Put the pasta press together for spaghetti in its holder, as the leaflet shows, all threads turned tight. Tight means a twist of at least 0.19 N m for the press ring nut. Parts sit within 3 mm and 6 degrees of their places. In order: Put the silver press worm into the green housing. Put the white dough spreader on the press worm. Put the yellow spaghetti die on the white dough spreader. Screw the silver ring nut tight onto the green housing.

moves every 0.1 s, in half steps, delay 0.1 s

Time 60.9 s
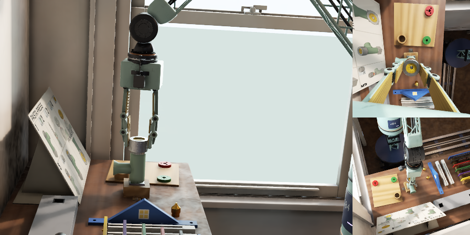C514 R480624682500600500597499477058e568462684

R501502501500582500500
R501502501500584500500
R500502500500584500500
R500502500501584499500
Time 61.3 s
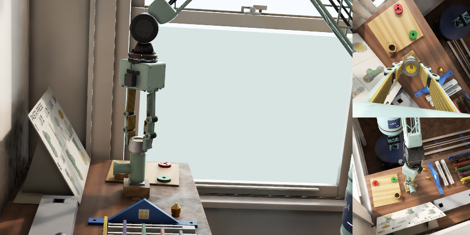C514 R480624682500600499567500425058e569462684

R501502501501582499500
R501502501500582500500
R501502501500582500500
R500502500501582499500
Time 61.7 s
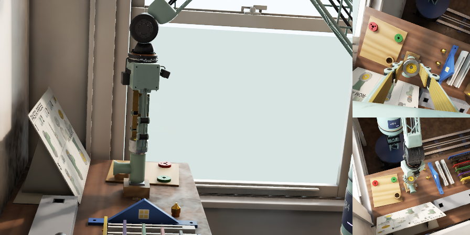C514 R480624682500600499513499401058e569462684

R500502500501582499500
R503502500500584500500
R503502500501584501500
R500502500501582499500
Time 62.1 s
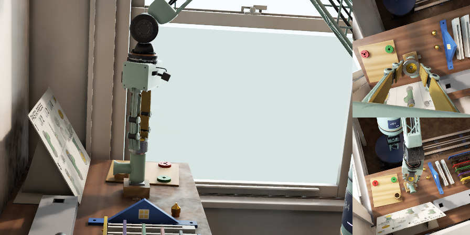C514 R480624682500600500454499411058e569462684

R500502500501582499500
R500502500501584499500
R503502500500584500500
R500502500501582499500
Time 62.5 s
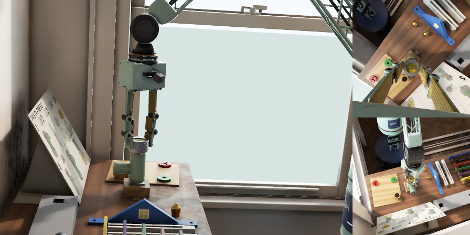C514 R480624682500600500412500453058e569462684

R500500500501582499500
R501500499501582499500
R503502500500582500500
R500500500499584499500
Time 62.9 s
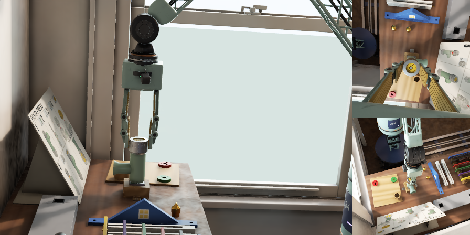C514 R480624682500600500401499511058e569462684

R500502500499584499500
R500502500499582499500
R501502499500582500500
R500500500499584499500
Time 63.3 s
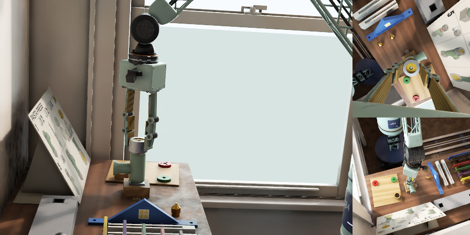C514 R480624682500600500424500565058e569462684

R500500500500584500500
R500500500500576500500
R500500500500558500500
R500500500499538499500
